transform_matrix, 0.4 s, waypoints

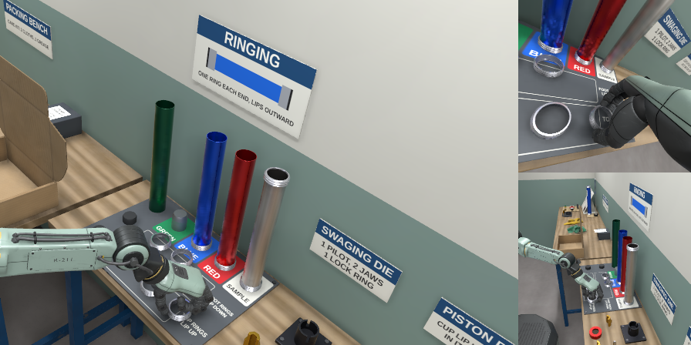R 602 -142 19, 0 0 -100, 94 -35 0, 51, tips 20 23 148, 30 93 150, 7 92 149, -13 49 76. Camera 150 -728 918, 61 57 -55, 76 -63 18
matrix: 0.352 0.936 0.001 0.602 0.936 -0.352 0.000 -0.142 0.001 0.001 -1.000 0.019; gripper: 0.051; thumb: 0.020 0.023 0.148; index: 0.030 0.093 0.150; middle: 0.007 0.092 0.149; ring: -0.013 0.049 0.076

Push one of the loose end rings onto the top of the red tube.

matrix: 0.360 0.930 0.079 0.611 0.933 -0.359 -0.020 -0.136 0.010 0.081 -0.997 0.070; gripper: 0.036; thumb: 0.023 0.055 0.140; index: 0.029 0.075 0.147; middle: 0.007 0.076 0.145; ring: -0.013 0.050 0.071
